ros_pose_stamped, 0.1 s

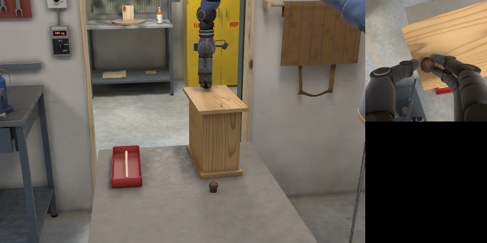R 719 -336 303, -1 2 -100, 7 100 2, 28, tips 0 -26 177, 15 25 178, -15 24 178. Base. Camera 668 1509 797, 8 -94 -34, -100 -8 -1
pose: {position: {x: 0.7191, y: -0.3360, z: 0.3027}, orientation: {x: -0.036, y: -0.999, z: -0.010, w: 0.006}}
gripper: {position: 0.0280}
thumb: {thumb_x: 0.0000, thumb_y: -0.0260, thumb_z: 0.1765}
index: {index_x: 0.0152, index_y: 0.0246, index_z: 0.1780}
middle: {middle_x: -0.0152, middle_y: 0.0244, middle_z: 0.1776}
base: {forward: 0.0000, left: 0.0000, turn_left: 0.000}

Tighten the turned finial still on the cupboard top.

pose: {position: {x: 0.7199, y: -0.3357, z: 0.3029}, orientation: {x: 0.168, y: -0.986, z: -0.011, w: 0.005}}
gripper: {position: 0.0284}
thumb: {thumb_x: 0.0000, thumb_y: -0.0257, thumb_z: 0.1765}
index: {index_x: 0.0152, index_y: 0.0239, index_z: 0.1778}
middle: {middle_x: -0.0152, middle_y: 0.0252, middle_z: 0.1776}
